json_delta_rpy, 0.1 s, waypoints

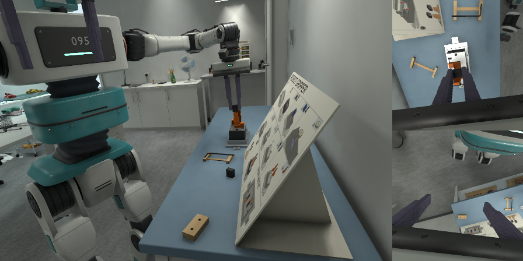R 300 -115 363, 0 0 -100, 0 100 0, 128. L 371 415 143, 4 2 -100, -90 -42 -5, 20. Base. Camera 811 -336 351, -62 72 -32, 78 62 -10

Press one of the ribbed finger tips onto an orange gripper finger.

{"right": {"position": {"x": -0.1, "y": -0.2, "z": 0.1}}, "left": {"position": {"x": -0.3, "y": 0.2, "z": -6.7}, "grip": 0.00}}
